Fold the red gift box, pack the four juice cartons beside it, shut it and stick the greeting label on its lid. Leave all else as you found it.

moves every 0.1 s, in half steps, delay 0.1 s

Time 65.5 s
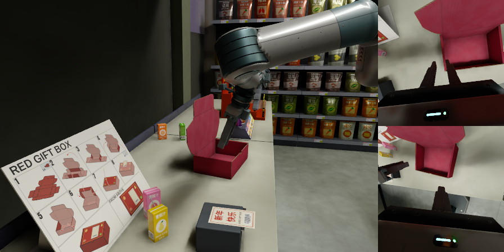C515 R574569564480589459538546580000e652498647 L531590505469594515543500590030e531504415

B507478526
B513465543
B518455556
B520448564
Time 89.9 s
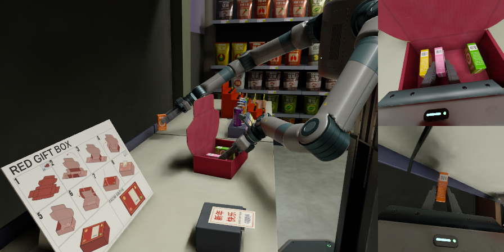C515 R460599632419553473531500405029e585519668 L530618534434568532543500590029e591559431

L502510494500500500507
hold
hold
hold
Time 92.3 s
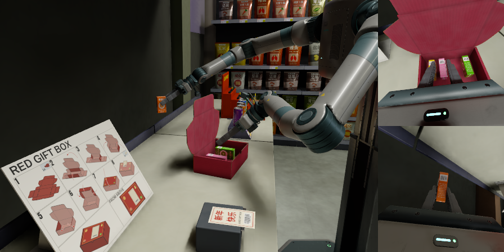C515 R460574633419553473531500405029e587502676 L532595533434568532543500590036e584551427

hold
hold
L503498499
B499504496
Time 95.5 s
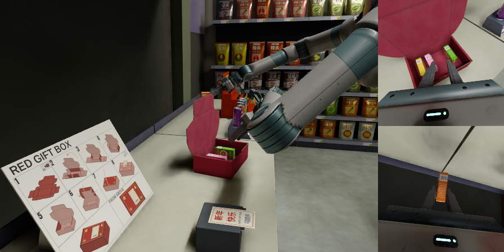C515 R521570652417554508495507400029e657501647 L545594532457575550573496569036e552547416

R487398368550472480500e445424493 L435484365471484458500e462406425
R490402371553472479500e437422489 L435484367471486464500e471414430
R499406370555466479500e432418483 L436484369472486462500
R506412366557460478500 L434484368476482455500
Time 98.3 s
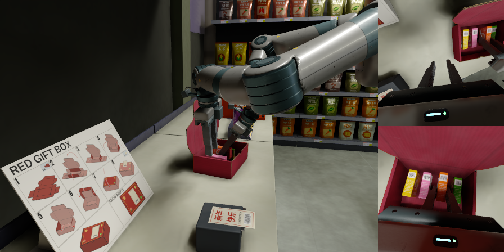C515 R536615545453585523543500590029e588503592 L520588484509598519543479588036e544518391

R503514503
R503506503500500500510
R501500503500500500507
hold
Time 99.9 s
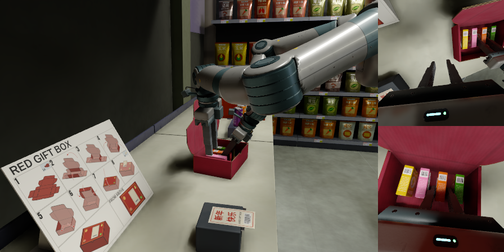C515 R536620546453585523543500590036e589507592 L520588484509598519543479588036e543518391

R502468501 L481464528510478482500
R504438501 L461430553520454464508
R508402496 L448406572527438448500
R520388496498500499497 L453406576527436439500
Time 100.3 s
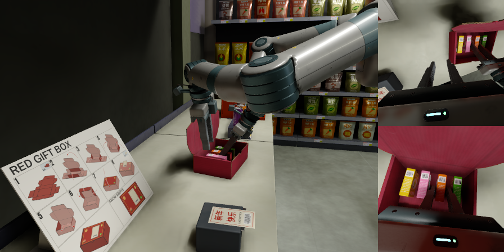C515 R537614546452585523543500590036e589504593 L516582489517595527526470592044e542518393

R552394502492500493500 L463416572527438435500
R581414515485500487500 L474428569524442430500
R602442536483500486500e548444582 L484438566523444427500
R607468554487502488500e559468587 L488444565521446425500
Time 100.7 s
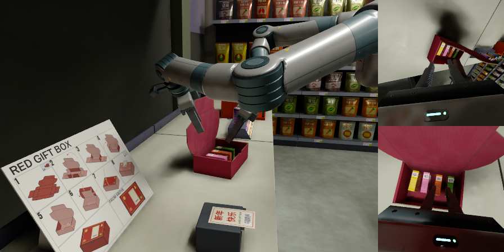C515 R545597547456588518543503590033e591491600 L509568501537579549479456587044e539518401

R592508575493502481500e567502588 L489448563519448424500
R571540581498500474500e561520573 L486452558520450422500
R541544563 L483458553518452422500
R521526534500498487500 L480462550519452420500
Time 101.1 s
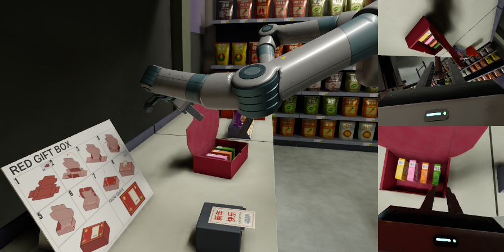C515 R559599558466593515544502590033e601488615 L507560511549552570437466570044e539523408

L477464545519454420500e517546526
L480470538517456424500e517546518
L484478524513470445500
L493488515508484469500
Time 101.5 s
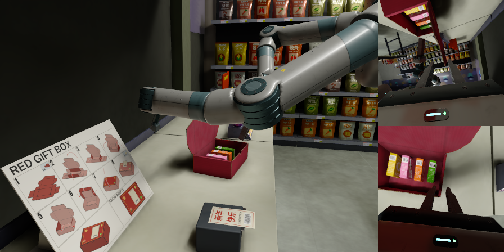C515 R560601561469594514543500590033e603489618 L503555518546523586412496548044e542531411

hold
L503496505501498498500
R502500501
hold
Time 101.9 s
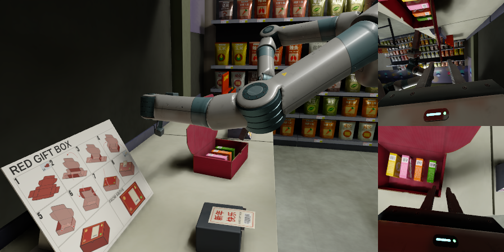C515 R560601561469594515543500590033e603489617 L502554520544517588410503544044e543533412

hold
L503498499
hold
hold
hold
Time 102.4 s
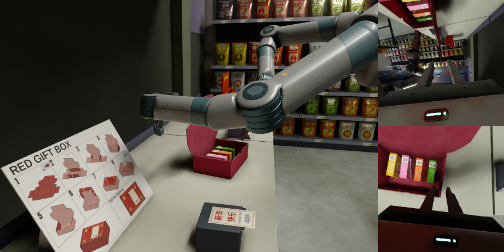C515 R560601561469594515543500590033e603489617 L502554519543517588410502544044e543533412

R504518499 L518504535499500497500
R504538499500502500500 L531512568
R504556499e506560495 L538516585
R504560501e515572500 L534512578499500497500
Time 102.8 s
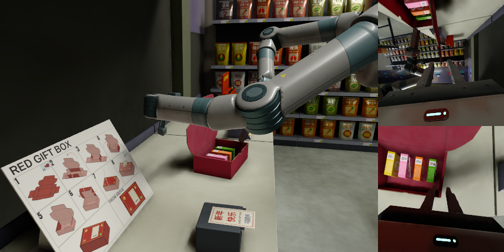C515 R560605561469594515543500590033e603492617 L505555526544517588410503544044e544534414

R504544501e514556502 L524508549
R504524501500500500467e510536501 L516502524498500499460
Re504512501 L506500506500500500460
L504498499500500500463
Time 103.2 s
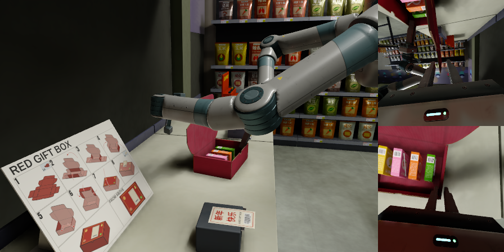C515 R560612561469594515544500590009e605501617 L508557534544517588410505544021e544537419

hold
L504498499503500505500
L512498495512500523500
L522500490523500547500
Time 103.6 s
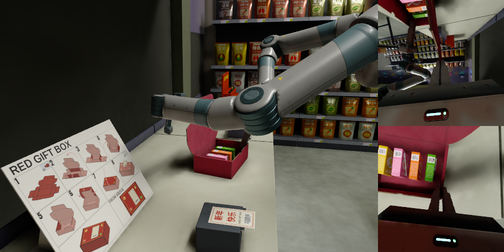C515 R561612561469594515544500590009e605501617 L508557534544517588410503544002e544537419

L536506484538500579500
L544512478549498603500e558560441
L549522478559498619500e573574447
L544532478561500626500
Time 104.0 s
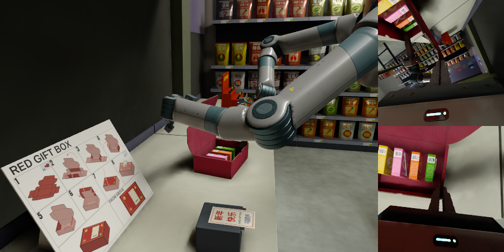C515 R561612561469594515544500590009e605501617 L514558531536516592420456540002e550543412

L536538484561500626500
L526542489561500622500
L516546495558500617500
L509546499557500614500
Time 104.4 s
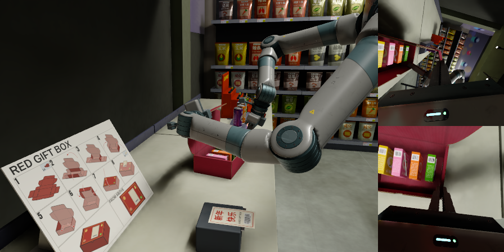C515 R561612561469594515544500590009e605501617 L519564528528506596472405514002e563556407

L499546502555500613500e553566598
L492544506557500614500e546558634
L485542508555500612500e532540654
L484536512555498607500e501510639
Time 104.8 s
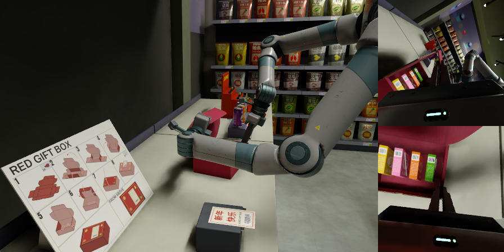C515 R560612560469594515544500590009e605501617 L519571528530493595536408482002e573568420

L486528512547498590500e479486602
L494514506526498550500e484488552
L504500499503498503500e501500503
L514484494479498454500e514508442
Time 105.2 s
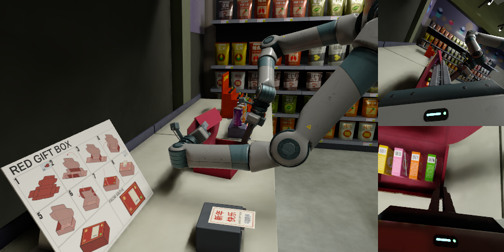C515 R560612561469594515544500590009e605501617 L516576530534487593571439465002e572568438

L520472489462498419500e507498391
L522464490452498399500e492484372
R503498499500500500525 L522458490450500392524e482470383
R503492499 L514456488448500390500
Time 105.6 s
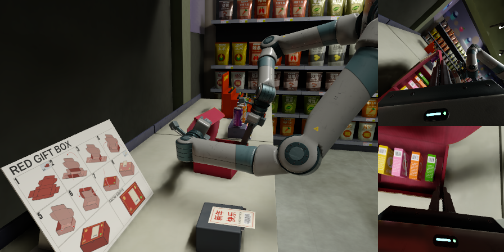C515 R561612561469594515544500590009e605501617 L519572529528493596538409482002e574569425

R502480501 L507454483450502392500
R502454501 L492456458456502405500
R502426501 L477460426463500424500
R499398525499506504500 L471464411455492450500
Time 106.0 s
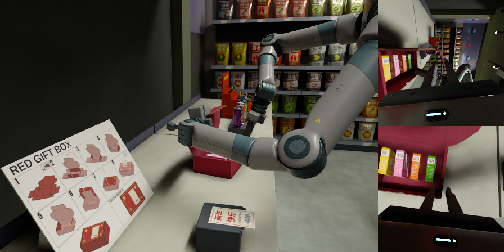C515 R561608561469594515544500590034e606499618 L518565525528504596480402509026e569562410

R499378558493516508500 L472466414436486478500
R494370588490524512500 L469476423416480499500
R488368605485530514500e598408583 L459496431409476509540e449400434
R470376610481536515500 L436536449413468517540e430378463
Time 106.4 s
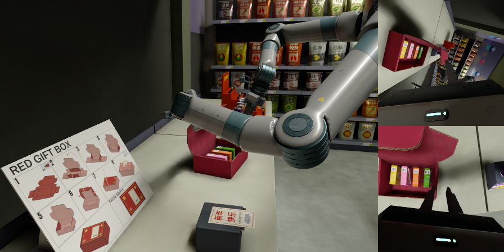C515 R560588570466593514551506586034e613487627 L513561510522536591466416542027e561546392

R445384609477544514540 L410574472420462521540e432410508
R415404599472550514540 L398586499425460531530
R389424587469554513540 L401576528425460538500
R370450575466560515530 L411550550426462544500
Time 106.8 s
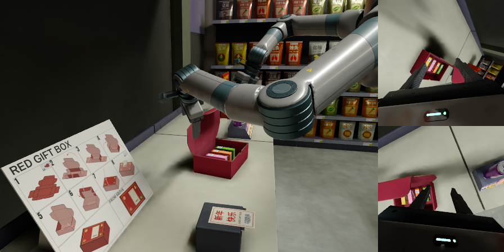C515 R550570588462592511570521568075e628475637 L499572507498574567463437569096e550530390

R358474565464566514500e466522481 L417530564422460547500
R374520536471564514500e440544464 L437512556437468541500
R407572496482558511500e420566448 L463502537462478528500e469486608
R446588471494542506500 L487498515483490514500e488498553
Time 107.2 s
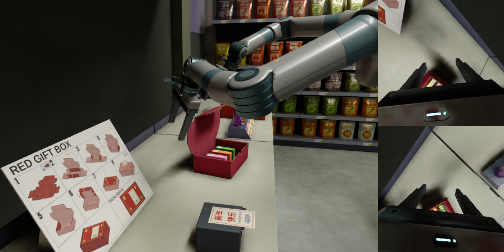C515 R527568597459591508587536534096e625476636 L486578516469590530461459582096e539525414

R477562468 Le497504522
R494526479501510503500
hold
L504498501
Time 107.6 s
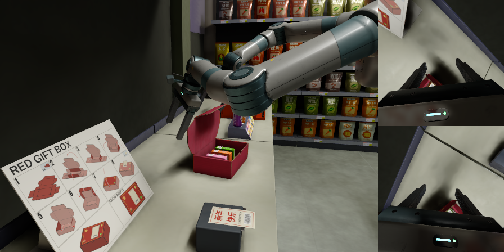C515 R522578593459590512590538520096e616484630 L485578516465590525460461583096e538525420

hold
hold
hold
R501498496 L501498496
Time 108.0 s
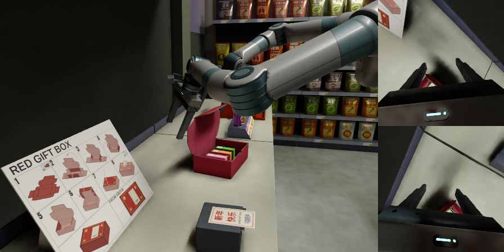C515 R522578594459590512590539520096e616485629 L485578517465590525460461583096e538525420

R501498496 L501498496
hold
hold
R501498496 L504498501499500502500
R504496489503500505500 L512496508501500504500
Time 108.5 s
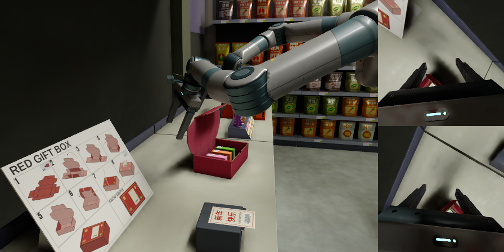C515 R522578593459590512590539520096e616485629 L485578517465590525460461583096e538525419

R504494480504500508500 L522494515504500508500
R510492476 L529494515
R515494473 L533494508
R523496474 L535496501
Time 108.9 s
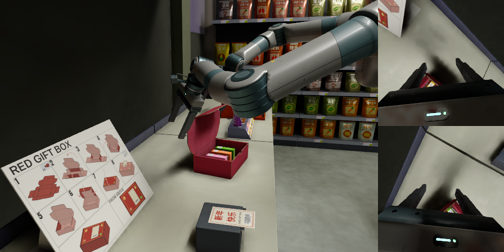C515 R523578591456589513589541521096e616485629 L487577518462589526461459582096e538527419

R530500472 L540500494
R540502464 L551502491
R546502454 L563502492
R544502445 L569502501
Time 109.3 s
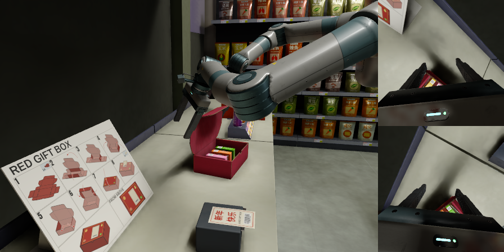C515 R527577587456589515589541521097e616486630 L493577517461588526461459583097e539528417

R536502440 L570502511e506514502
R523502438494500505500e487508490 L564502522505502497500
R515502440490498505500e488510490 L558502529510504495500
R505500443485494508500e499514497 L550500534514506494500
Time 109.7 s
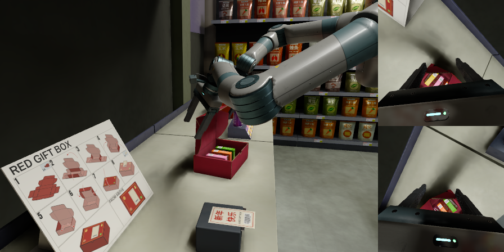C515 R533578578456589514589541521097e615487629 L503577518461588527462459583096e540530416

R502502446483492507500 L544500535518508491500
R508510448483490507500 L546508527518510491500
R519520452483492507488 L550520515516510490487
R534534458484492503500 L554534500512508489500
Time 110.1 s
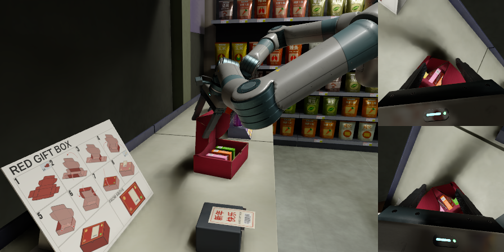C515 R534578570452588505586546521096e616489629 L511578523467587535463454581096e542533415

R542540467485494500468 L552542487508506488480
R544546478485496495500 L546546479506504487500
R545546485485496493495 L539546476505504485495
R542548488485496493497 L536548478503504484496
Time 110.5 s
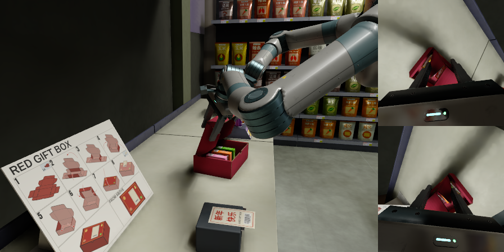C515 R540584564451587496585548521064e619495631 L519584522474587541464452580065e546537410

R540550487485496493500 L534550477503504484500
R537556489486496491497 L531556480503504484500
R530556492486496491500e515526505 L525556481503504484500e515510479
R525542506489498495503e517514507 L511542478
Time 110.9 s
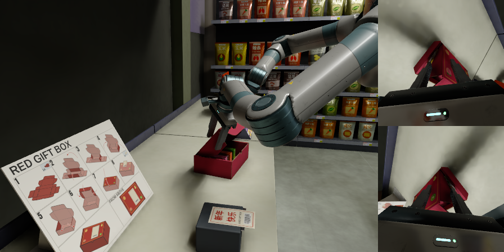C515 R546593562455588487586547519060e624501633 L525593518483588543461453580061e550540405

R519524519 L498522474
R514510521 L494508479
L496500486
hold
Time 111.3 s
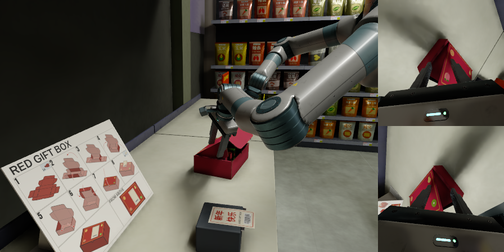C515 R549598563457589483587546517064e627503635 L525598515487589545460454580062e551540401

hold
L501500496500500500503
hold
hold
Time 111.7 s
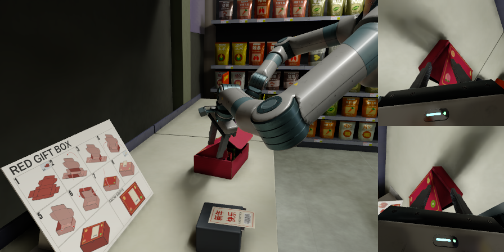C515 R550598564457589483587546517064e628502635 L525598514487589544460454580064e551540401

hold
hold
L502498501
hold
L502496501
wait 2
L491482501497494495500
L482470498495486490500
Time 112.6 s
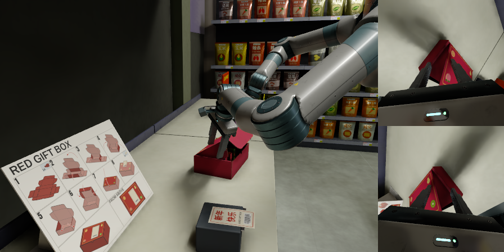C515 R550598564457589483587546517064e628502635 L525598514488589544460454580064e551540400

L469464484488468477500
L468472467479452466500
L478490462474438456500
L496508467471432453526
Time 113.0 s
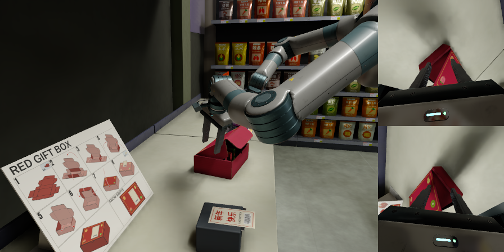C515 R550598564457589483587546517064e628502635 L520593511492593536440467573064e548537404

L512530483472434456500
L521542500476444461500e494516565
L522554509483462474500e500520552
L515560511
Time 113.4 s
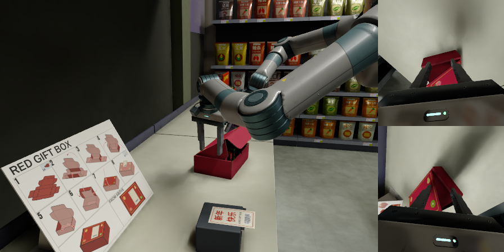C515 R550598564457589483587546517064e628502635 L521598508507598521413496549069e546538413

L510562507
L505558504
L504540501
L501532498
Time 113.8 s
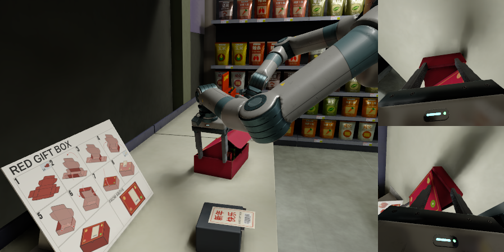C515 R550598564457589483587546517064e628502635 L523606510509598519410500544090e547542418

R500502500
hold
hold
R514494496
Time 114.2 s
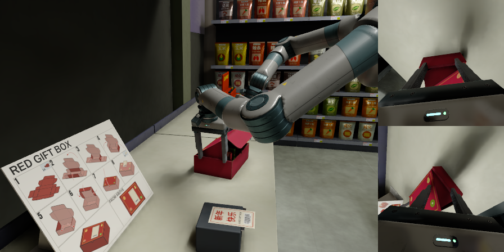C515 R550598564457588483587546517064e628502635 L523606510510598520410500544090e547542418

R531484489503500497528
R547470477516506490500
R552458468533512483500
R554452462545516476500e393464433
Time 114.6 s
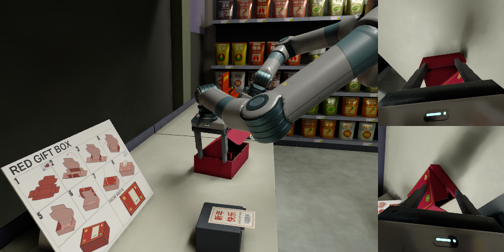C515 R555595562459590488589543517092e628502635 L523606510510598520410500544090e547542418

R549450459548516475500e376458413
R525462447537512482500e386470410
R496480434e405490414
R473494425e422504419
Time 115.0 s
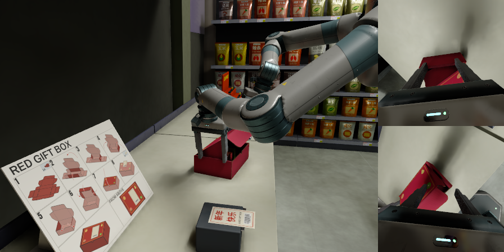C515 R562588555470594512594528517092e611497624 L523606510510597520410500544090e547542418

R462502425
R466504448
R470504476
R471512499
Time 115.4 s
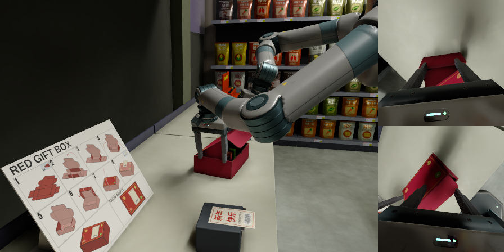C515 R557588544471594515595527517092e600498612 L523606510510597520410500544090e547542418

R469520513
R462528520
R462530520
R475534513
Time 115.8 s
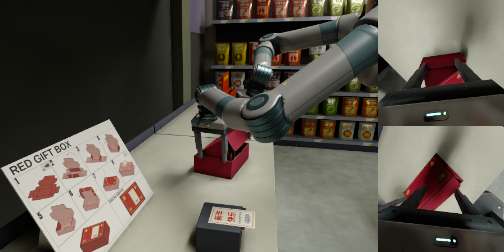C515 R551591545471595514595526518092e599499610 L523606510510597520410500544090e547542418

R492538506
R504546499
R509550497499500497500
R514544496493500483500
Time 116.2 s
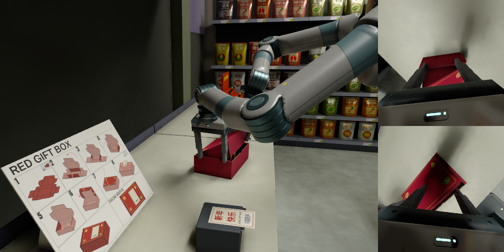C515 R550597546470594514595527517093e599502610 L523606510510597520410500544090e547542418

R514534496487500469505
R511530497480500456500
R509530497478500451500
R505532497477500453500
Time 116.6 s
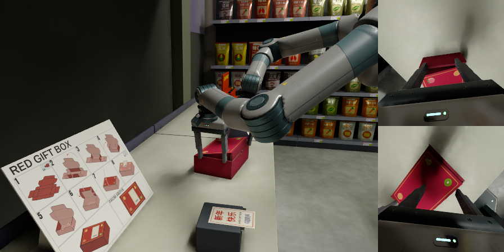C515 R552603545486599507598512516098e600505610 L523606510510597520410500544090e547542418

R503530499480500458500
R501526498486500472500
R503524499
hold
